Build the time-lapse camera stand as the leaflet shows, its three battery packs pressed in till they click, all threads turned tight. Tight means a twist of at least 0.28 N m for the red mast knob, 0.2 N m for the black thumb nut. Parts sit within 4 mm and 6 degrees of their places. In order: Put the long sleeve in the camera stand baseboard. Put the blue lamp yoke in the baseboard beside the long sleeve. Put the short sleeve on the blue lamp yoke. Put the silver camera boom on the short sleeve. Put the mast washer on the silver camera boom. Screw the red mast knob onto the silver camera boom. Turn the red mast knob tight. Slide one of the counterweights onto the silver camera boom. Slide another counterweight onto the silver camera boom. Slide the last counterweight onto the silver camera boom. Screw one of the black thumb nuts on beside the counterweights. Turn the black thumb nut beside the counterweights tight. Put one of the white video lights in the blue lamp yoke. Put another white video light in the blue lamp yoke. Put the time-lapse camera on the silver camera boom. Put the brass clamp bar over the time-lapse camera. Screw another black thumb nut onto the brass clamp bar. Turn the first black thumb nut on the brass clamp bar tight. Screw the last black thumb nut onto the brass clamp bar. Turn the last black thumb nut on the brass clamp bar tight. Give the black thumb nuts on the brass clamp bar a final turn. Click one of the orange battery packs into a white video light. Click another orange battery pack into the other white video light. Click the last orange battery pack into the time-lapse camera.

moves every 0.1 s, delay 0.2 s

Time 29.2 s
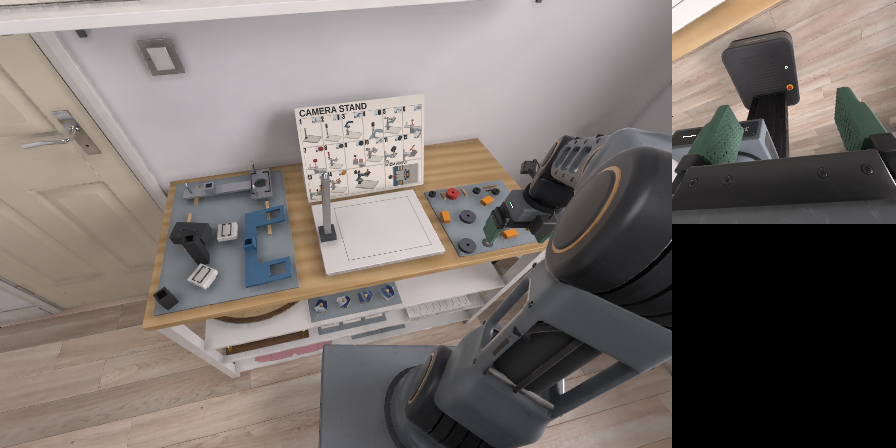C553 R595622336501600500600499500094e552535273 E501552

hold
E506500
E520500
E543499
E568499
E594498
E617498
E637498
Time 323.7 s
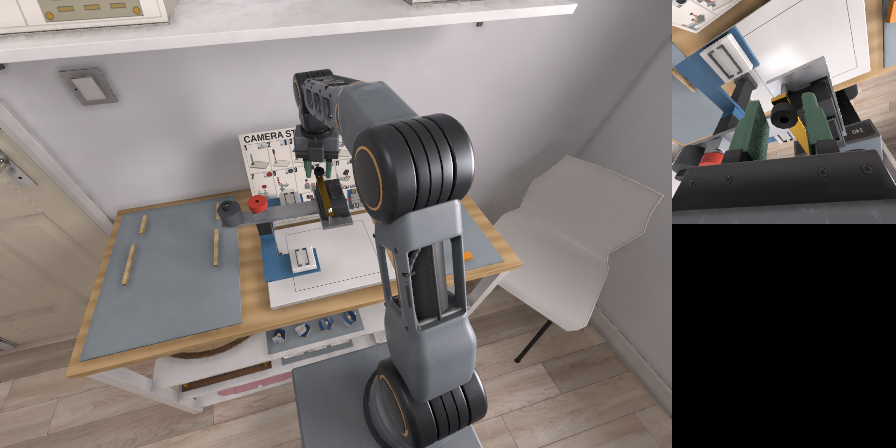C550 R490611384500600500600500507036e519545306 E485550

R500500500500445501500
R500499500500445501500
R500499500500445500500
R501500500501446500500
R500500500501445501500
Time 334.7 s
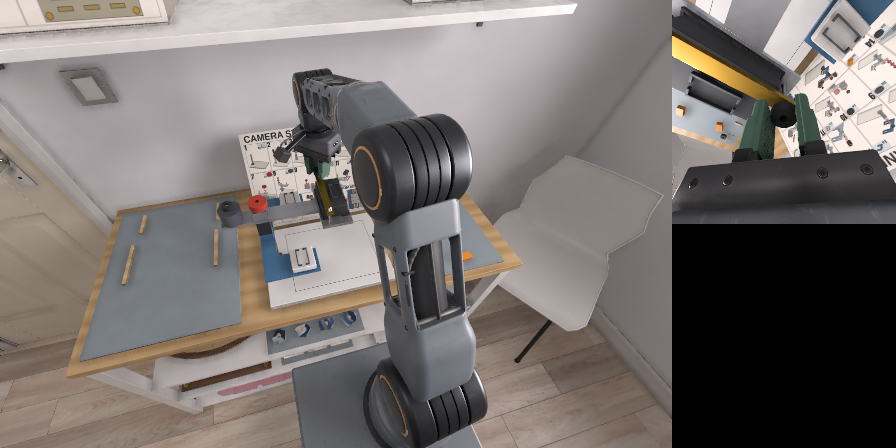C550 R489611385500600500419500559024e519545306 E485550

R499500500499555500500
R499500500499555500500
R499500500500555500500
R500500500500555499500
R500500500499555499500
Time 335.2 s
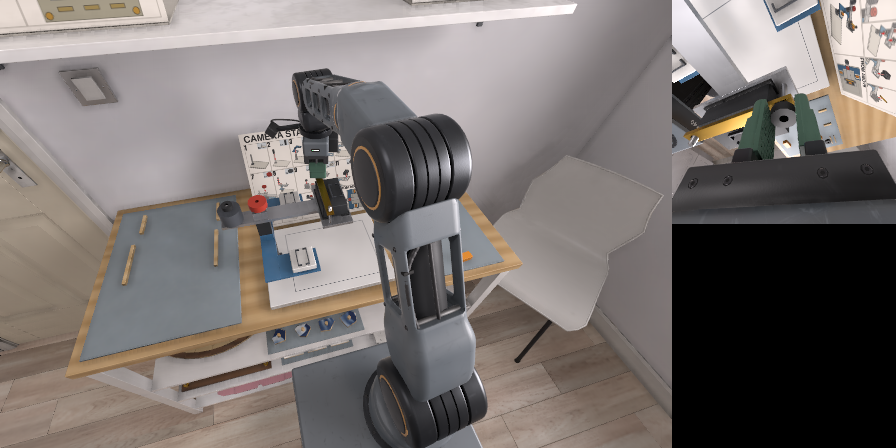C550 R489611385500600500509500600023e518545306 E485550

R500500501500555500500
R500500501500555500500
R500500500500555499500
R500500500500555499500
R500500500500555499500
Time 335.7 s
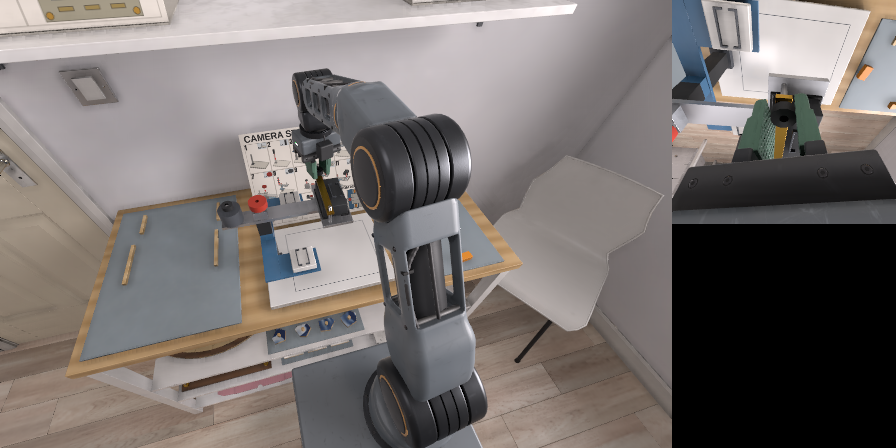C550 R489611385500600500590500543023e519546307 E485550

R500500501500555499500
R500500501500555499500
R500500501500555499500
R500500500500556499500
R500500500500556500500
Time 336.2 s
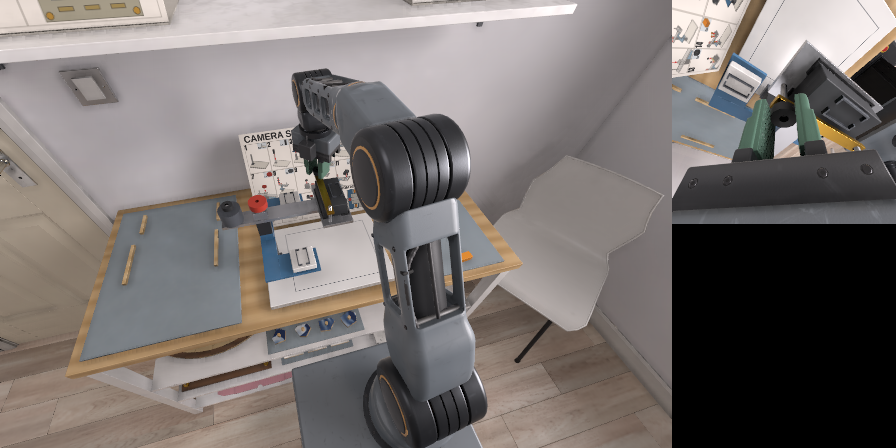C550 R489611385500600500583500444023e518546307 E485550

R500500500500555500500
R500500500499555500500
R500500500499555499500
R500500500500555499500
R500500500500555499500
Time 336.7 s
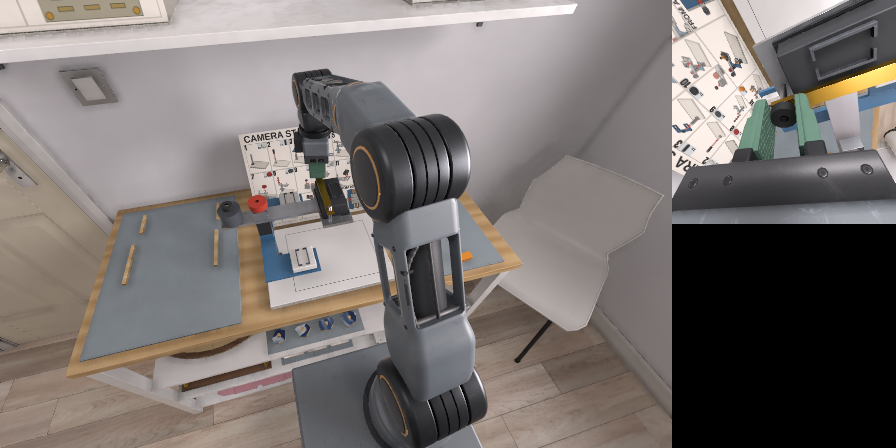C550 R489611385500600500494500400023e518546307 E485550

R500500500500555500500
R500500501500542500500
R500500500500521500500
hold
hold
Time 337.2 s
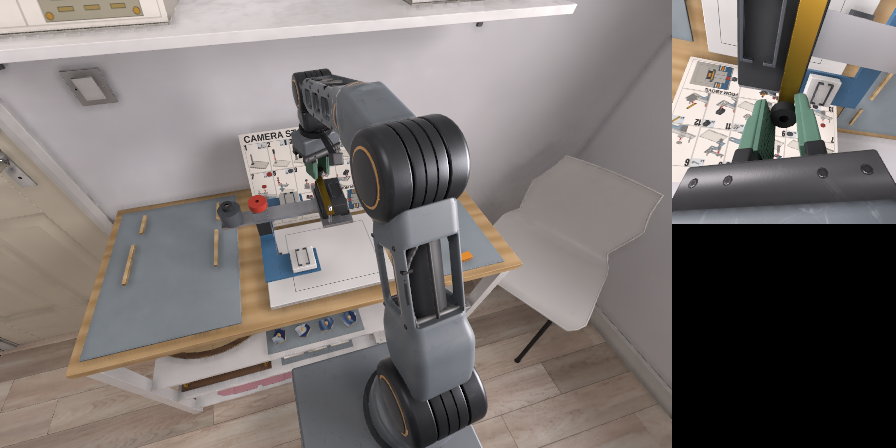C550 R489611385500600500419500442023e518546307 E485550

R500500500500499500513
hold
hold
hold
hold
